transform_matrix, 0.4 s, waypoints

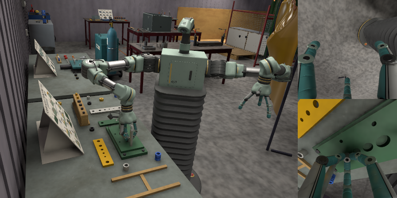R 435 -260 52, 15 10 -98, -86 50 -8, 12, tips 0 -14 146, 12 7 146, -13 7 146. L 290 403 228, 0 0 -100, 0 -100 0, 142, tips 0 82 147, 71 -41 147, -71 -41 147. Base. Camera 1469 -93 753, -91 -6 -41, -10 99 7
right matrix: -0.488 -0.861 0.145 0.435 -0.859 0.503 0.096 -0.260 -0.156 -0.078 -0.985 0.052; gripper: 0.012; thumb: 0.000 -0.014 0.146; index: 0.012 0.007 0.146; middle: -0.013 0.007 0.146
left matrix: 1.000 0.002 0.001 0.290 0.002 -1.000 -0.003 0.403 0.001 0.003 -1.000 0.228; gripper: 0.142; thumb: 0.000 0.082 0.147; index: 0.071 -0.041 0.147; middle: -0.071 -0.041 0.147
base: 0.000 0.000 0.000

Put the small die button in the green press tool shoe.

right matrix: -0.497 -0.865 0.074 0.440 -0.864 0.501 0.051 -0.258 -0.081 -0.038 -0.996 0.047; gripper: 0.000; thumb: 0.000 -0.006 0.141; index: 0.001 0.001 0.140; middle: -0.002 0.000 0.140
left matrix: 1.000 0.002 0.001 0.290 0.002 -1.000 -0.002 0.403 0.001 0.002 -1.000 0.228
